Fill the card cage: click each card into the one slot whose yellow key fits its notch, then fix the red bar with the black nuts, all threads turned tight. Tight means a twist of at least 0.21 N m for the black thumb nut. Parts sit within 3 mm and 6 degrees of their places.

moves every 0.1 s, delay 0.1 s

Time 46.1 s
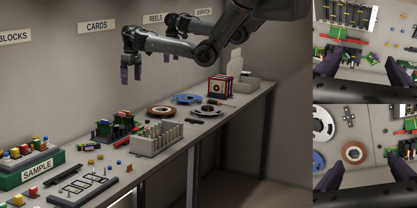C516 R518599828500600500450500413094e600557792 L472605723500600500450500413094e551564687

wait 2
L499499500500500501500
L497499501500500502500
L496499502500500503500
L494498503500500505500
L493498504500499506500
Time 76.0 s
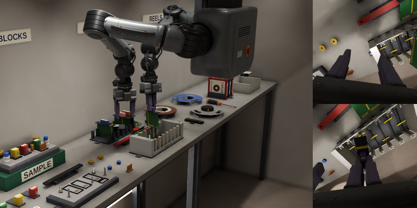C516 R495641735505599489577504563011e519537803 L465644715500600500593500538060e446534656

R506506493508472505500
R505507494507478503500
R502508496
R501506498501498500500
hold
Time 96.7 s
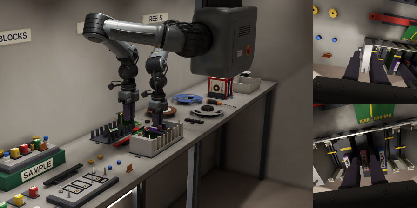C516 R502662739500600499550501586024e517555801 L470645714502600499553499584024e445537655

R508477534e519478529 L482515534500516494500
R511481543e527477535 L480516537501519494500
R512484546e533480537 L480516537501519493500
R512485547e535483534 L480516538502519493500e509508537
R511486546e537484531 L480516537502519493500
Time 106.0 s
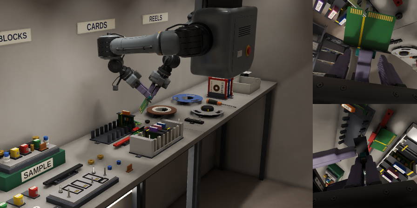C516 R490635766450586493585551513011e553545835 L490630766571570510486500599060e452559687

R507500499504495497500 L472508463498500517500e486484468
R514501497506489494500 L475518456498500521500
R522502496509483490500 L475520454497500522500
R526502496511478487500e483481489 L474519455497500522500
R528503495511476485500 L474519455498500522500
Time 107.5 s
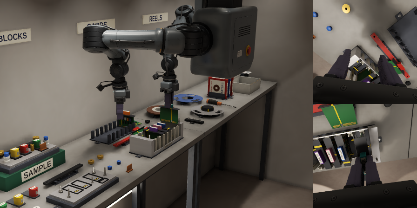C516 R515645763501600500549500587011e535539823 L459644718500600501486499599060e445547652

R500502500
R499505500500501500500
R499509500500502500500
R500514500
R500519500500501501500
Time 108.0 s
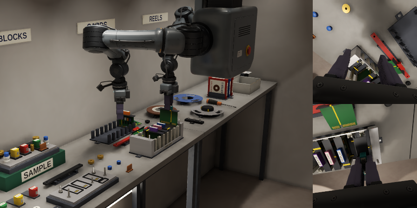C516 R515649763500600500550500586011e535541823 L459644718500600501486500599060e445547652

R499523500
R500525500
R500525500
R500523500
R500520500e497512496
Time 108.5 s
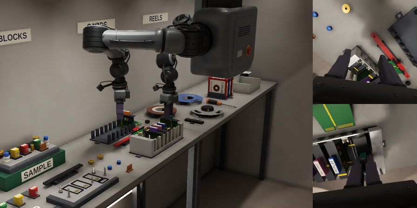C516 R515662763500600500551500586011e533550822 L459644718500600501486500599060e445547652

R500516500
R500513500
R499513500
R499514500
R499515500
hold
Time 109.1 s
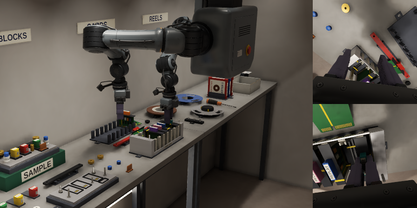C516 R515666763500600500550500586011e532554821 L459645718500600501486499599060e445547652

hold
R499508500
R499502500
R499499500
R499498500
R499497500
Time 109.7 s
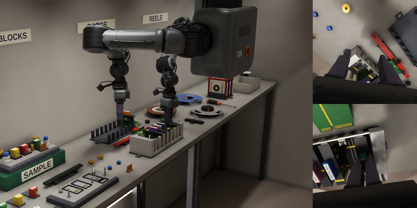C516 R515666763500600500550500586011e533554821 L459644718500600501486500599060e445548652

L500500500
hold
hold
R499497500500501500513
hold
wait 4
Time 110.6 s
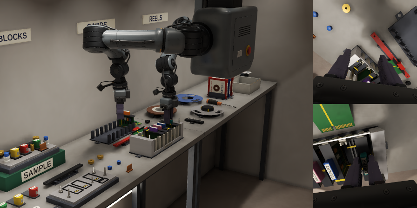C516 R515666763500600500551500586018e533553821 L459644718500600501486500599060e445547652

R501497500
R500491500
R497485502500505500500
R493483505500514500500
R487486508500523500500
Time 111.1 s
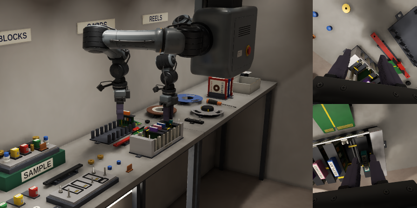C516 R514661763499600500554500584024e533551822 L459644718500600501486499599060e445547652

R483493510500529499500e503496503 Le500500499
R481498511500531499500
R481499512500531500500
R482499512500531500500
R481498512500531500500
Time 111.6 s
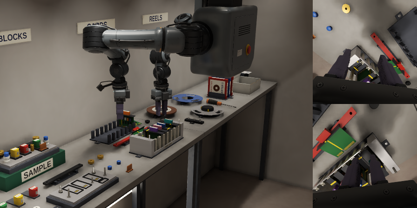C516 R505657768500600500589500545024e535550824 L459644718500600501486499599060e445548652

R480499512500531500500e500503500
R481499512501531500500e498502499 Le500496503
R482499511501531500500e499504499
R481498511500531500500e499503499
R481499512500530500500
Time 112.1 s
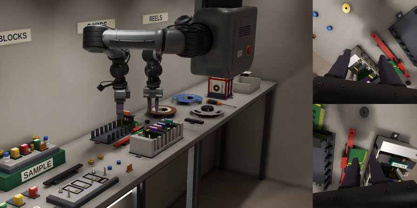C516 R494656774500600500599500486024e536552824 L459644718500600501486500599060e445547652

R481499512501530501500
R481498511500531501500
R481499511500531500500
R481499512500531500500
R481498511500531500500
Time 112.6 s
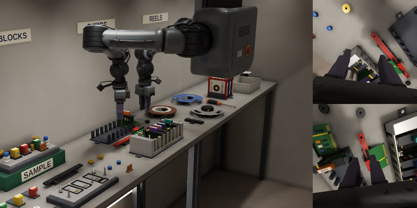C516 R484656781500600500574500433024e535555823 L459644718500600501486499599060e445547652

R481499512501531500500e494503494
R481499511501531500500e493502493
R481498511500531500500e493505493
R481498512500531501500e494505494
R481499512501531501500
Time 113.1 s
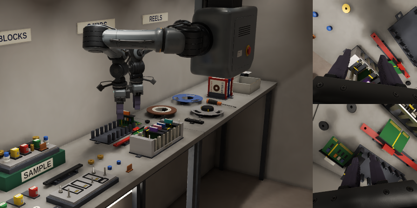C516 R473655787501600500523500403024e531558819 L459644718500600501486500599060e445547652

R481499511501530500500
R482499511500530500500
R482499511500529501500
R486499510500524501500
R489499506500516500500
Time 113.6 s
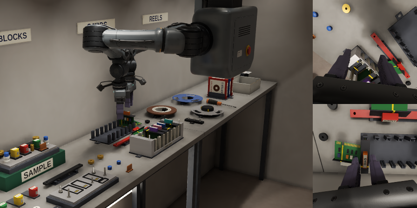C516 R462654793500600501465501406024e527561814 L459644718500600501486500599060e445547652

R494500504501509500500
R497500501501504500500
R500500500500501500500
hold
hold
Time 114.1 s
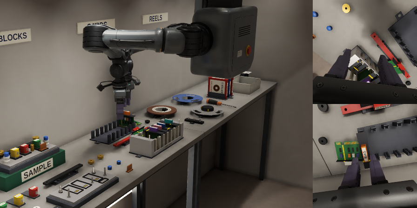C516 R459654795501600501449501414024e525562812 L459644718500600501486500599060e445547652

hold
R500504500
R500509500
R500516500500499500500
R500520500
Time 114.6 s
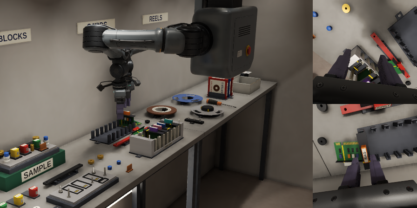C516 R459656795501600501449501414024e525563811 L459644718500600501486499599060e445547652

R500519500
R500516500
R500511500
R500506500
hold
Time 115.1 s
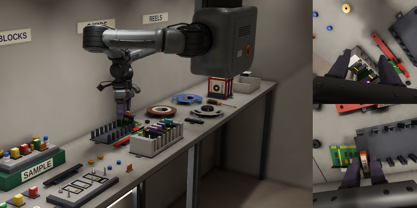C516 R459665795501600501450501413024e525568809 L459644718500600501486500599060e445547652

hold
R500500500500500500476
hold
hold
hold
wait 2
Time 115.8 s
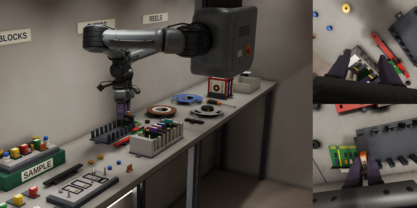C516 R459665795501600501450501413012e525568809 L459644718500600501486499599060e445547652

hold
hold
R500497500e499495501 L497500495
R500494500 L493500489
R499486500 L489499482499500501500
R500478499500498500500 L485499476
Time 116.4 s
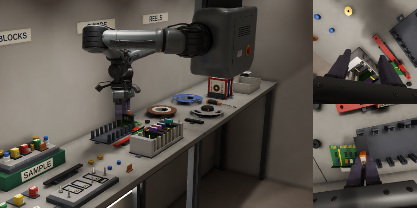C516 R459664795501600501450501413011e524567809 L457644715500600500486500599060e445547649

R500472498500491500500e501480507 L483500473e503495472
R500469494500483500500e497470505 L484500473
R500469488500473499500e496464500 L488499480
R502475484500470499500e495470498 L492500487
R504483478500469499500e495478496 L496501494
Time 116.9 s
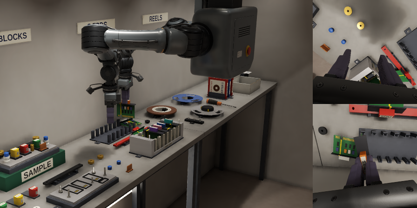C516 R459648791500600502479502402011e524554812 L450644702499600500486500599060e446545636

R503489474499468500500 L499500499
R503494472499468499500
R505497471500469499500
R505498470500468500500
R507499470499468500500
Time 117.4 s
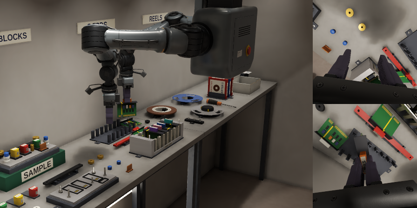C516 R462644776500600501539501408011e521546808 L449644701499600500486500599060e447545634

R509499471499468499500e494491491 L500500500
R510499472500468500500e494490490
R511499473500469500500e495490491
R514500473500469499500e495492491
R515499474500468500500
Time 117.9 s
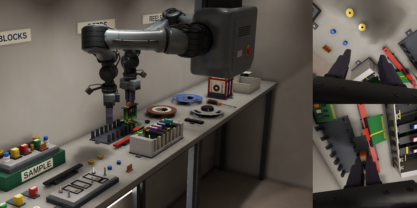C516 R468643760500600501585500448011e518541803 L449644701499600500486500599060e447545634

R515499474499468500500
R515499474499469499500
R516499474500468499500
R517499475500468500500
R517499475499468500500
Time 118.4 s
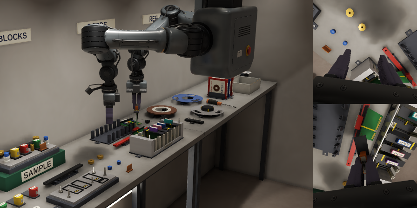C516 R478643746501600501600499508011e516537798 L449644701499600500486500599060e447545634

R516499475499469500500
R516500475500469500500
R516500475500468500500
R516499475500468500500
R516500476500469500500
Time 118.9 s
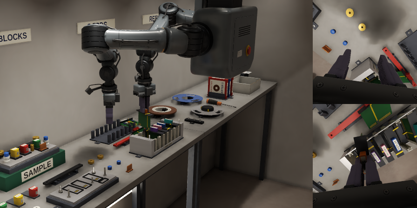C516 R486643734500600500581500559011e513534790 L449644701499600500486500599060e447545634

R515502477500471499500
R510506484499482500500
R505508492499493500500e497502491
R502506498500498500500
hold
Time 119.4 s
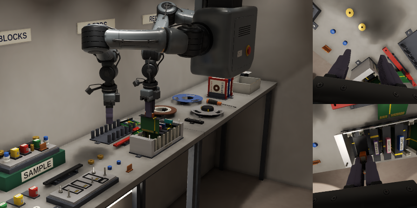C516 R493645724500600500549500587011e511533782 L449644701499600500486500599060e447545634

hold
hold
R500502500
R501505500
R501509500
R500514501501499500500
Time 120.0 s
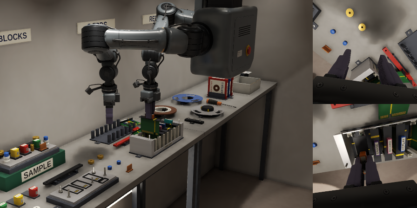C516 R493647724500600500549500587011e510534781 L449644701499600500486500599060e447545634

R500519500
R500522500
R500524500e498524501
R500525501e499529504
R500523500e501529505 Le500500501
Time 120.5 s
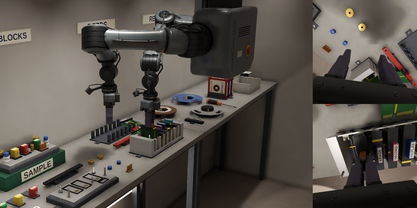C516 R493659724500600501549499587011e509543780 L449644701499600500486500599060e447545634

R500520501e502529505
R500517500e502523503
R500513500e502517502
R500514501e502515502
R500516501e502516501
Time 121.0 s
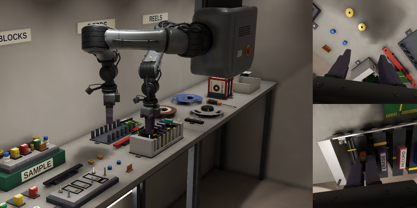C516 R493666724500600501549499587011e509555782 L449644701499600500486500599060e447545634

Re502515501
hold
hold
R500508501
R500502501
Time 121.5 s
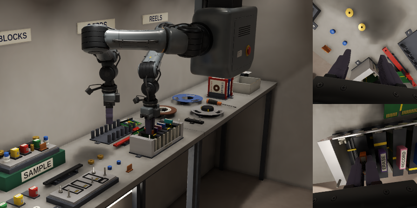C516 R493666724500600501549499587011e510558783 L449644701499600500486500599060e447545634

R500499501
R500498501
R500497501
hold
hold
R500497501500500500513
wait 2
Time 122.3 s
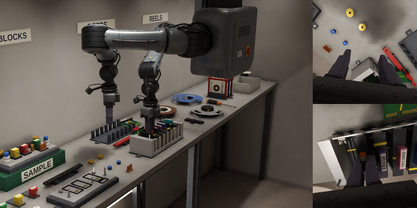C516 R493666724500600500549500587011e510557784 L449644701499600500486500599060e447545634

hold
hold
hold
hold
hold
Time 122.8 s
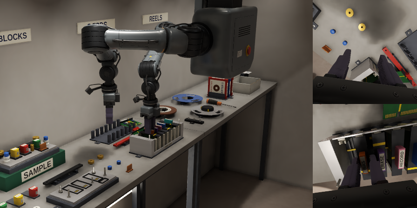C516 R493665724500600501549500587024e510557784 L449644701499600500486500599060e447545634

R500496500
R500489500
R498479505501500502536
R494469513503500505500
R490471526505500507500
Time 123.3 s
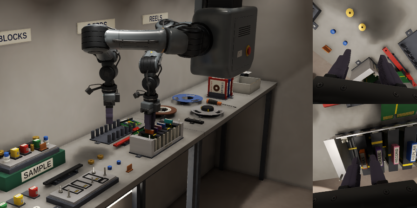C516 R493658725498600502549500587024e510553785 L449644701499600500486500599060e447545634

R486484540506500508500
R484495549506500509500e511485524
R483499551506501510500e513487525
R483504550506501511500e513492523
R484511548506500510500e513500522
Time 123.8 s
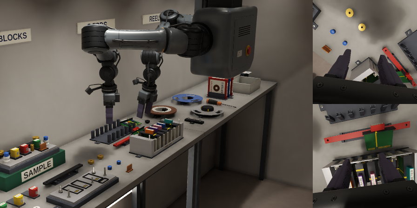C516 R484652749480597512550499587060e515543797 L449644701499600500486500599060e447545634

R486519541506500510500
R489530530506501510500
R493533517505500508500e504533507
R497526507503500505500e505532505
R499516503502500503500
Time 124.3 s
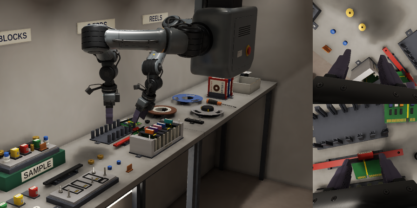C516 R477664765465591521550500587060e519551805 L449644701499600500486500599060e447545634

R499506500501500502500
hold
hold
hold
hold
R499504500
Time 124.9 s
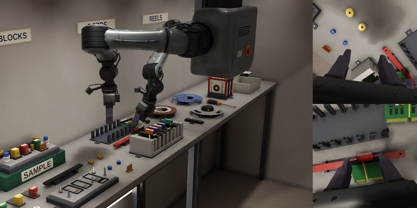C516 R477668766462590523550500586060e520556805 L449644701499600500486500599060e447545634

R496509501
R494514502499500500500e504514503
R493517504e507520505
R493517505e505518502
R494514503
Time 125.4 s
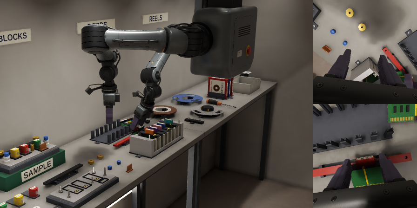C516 R474673767462590522550500586060e521562806 L449644701499600500486500599060e447545634

R496509502
R498505502
R499502501
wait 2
R500500500500500500460
R500500500500500500460
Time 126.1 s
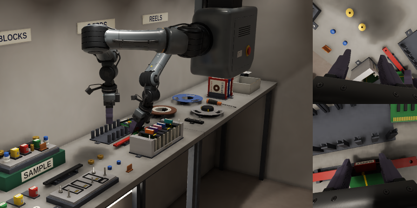C516 R473678768462590522550500586060e522565806 L449644701499600500486500599060e447545634

R500500500500500500460
R500500500500500500460
R500500500500500500460
R500500500500500500490
R500500500500500500490
R500500500500500500490
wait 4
L502499503500496498463
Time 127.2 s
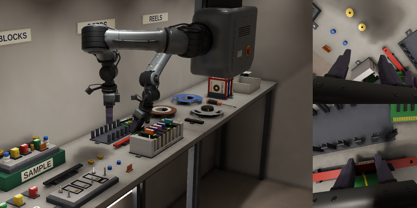C516 R472678768462590522550500586043e522565806 L449644701499600500486500599060e447545634

L504497507500491495500
R500498500 L507495512500484492500
R500495500 L510493516499478489500
R500488500 L511492519498475487500
R499481500 L512491520497474486500
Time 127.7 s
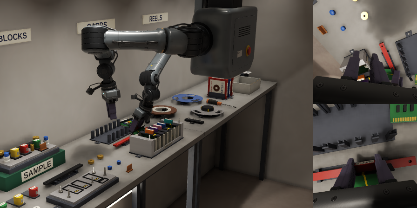C516 R473676768462590522550500586043e522565806 L453642707514599501459505591023e446546637

R500472500 L512491520496474486500e498498514
R500465499500499500500 L512490520495474486500e499494515
R499460493500494502500 L512490520493475486500e498498516
R498458485500488505500 L512491520491475485500
R499463475500482507500 L512491520490475485500e499504517
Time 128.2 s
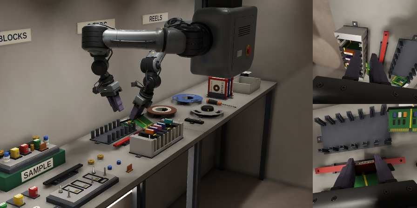C516 R472658766458589519544502590043e522554809 L459636718539592505425529559023e445546645

R498467465501479509500 L512489520489476486500e499501517
R497470460502478511500 L511489519488477486500e500503517
R497472458502478511500 L512490519487478485500e501504518
R498474460503479512500 L511490519487480485500e500501519
R498476464503481511500 L510491517487482486500
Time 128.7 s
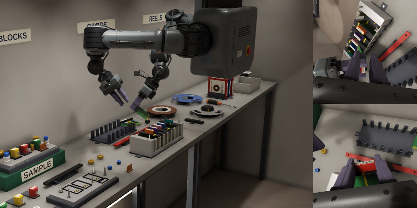C516 R472641746438579500505504600043e522543810 L465631729561579508421560513023e445548655

R498481473502486509500 L507493513489486490500
R499488482502491506500 L505496509493491494500e501502507
R500494491501496503500 L503498504497496497500e500497503
R500498497 Le499499501
hold
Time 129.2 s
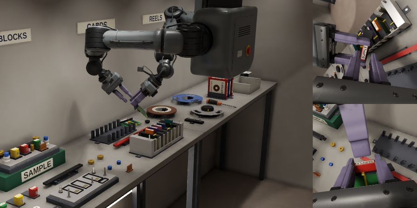C516 R472633735430571490486499599043e521539807 L468628735570571510430571490023e445549661

hold
hold
hold
L503502501
L506505501
L510508501501500500500
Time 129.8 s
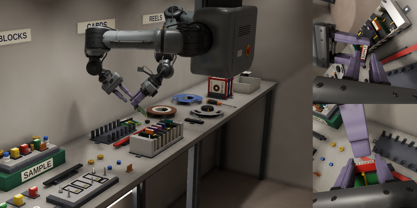C516 R472633735430571490486500599043e521539807 L469628735570571510430571490023e445550661

L512511501
L511511501
L509509501
L506505500
L503503500
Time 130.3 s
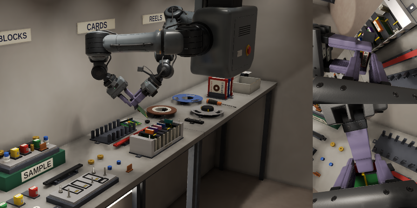C516 R472633735430571490486500599043e521539807 L474633736570571510430571491023e445554660

L501502500
hold
hold
L500500500500500500477
hold
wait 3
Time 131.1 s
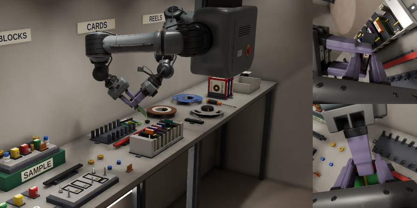C516 R472633735430571490486500599043e521539807 L475634736570571511430571491023e445555660

hold
hold
hold
R500500500500499500517
hold
R500500500500500500500
